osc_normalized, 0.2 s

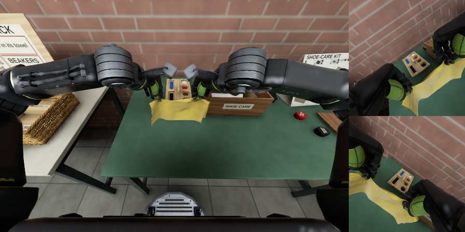R 443 -81 240, 12 15 -98, 98 12 13, 0, tips 16 44 122, 20 58 125, 4 56 125, -13 52 122, -28 54 109. L 447 57 243, 12 -16 -98, -98 11 -14, 0, tips 15 -39 124, 21 -50 126, 4 -47 125, -13 -47 122, -28 -49 109. Base. Head 0 49. Camera 101 0 529, 66 0 -75, 0 -100 0

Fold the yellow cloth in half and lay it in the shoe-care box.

[0.000, 0.000, 0.000, 0.000, 0.000, 0.000, 1.00, 0.000, 0.000, 0.000, 0.000, 0.000, 0.000, 0.000, 0.000, 0.000, 0.000, 0.000, 0.000, 0.000, 0.000, 0.000, 0.000, 0.000, 0.000, 0.000, 0.000, 0.000, 1.00, 0.000, 0.000, 0.000, 0.000, 0.000, 0.000, 0.000, 0.000, 0.000, 0.000, 0.000, 0.000, 0.000, 0.000, 0.000, 0.000, 0.000, 0.000, 0.000, 0.000]
